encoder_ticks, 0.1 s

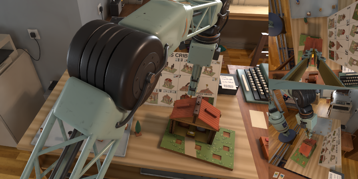R joints 26 44 60 1 76 75, 885 -405 277, 0 2 -100, 98 -19 0, 6. Torso joints 17. Base. Camera 185 -286 888, 73 13 -67, 16 -99 -2
2339,2544,2735,2057,2918,2905,6,17,0,0,2048

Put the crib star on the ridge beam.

2354,2548,2719,2046,2923,2898,0,17,0,0,2048
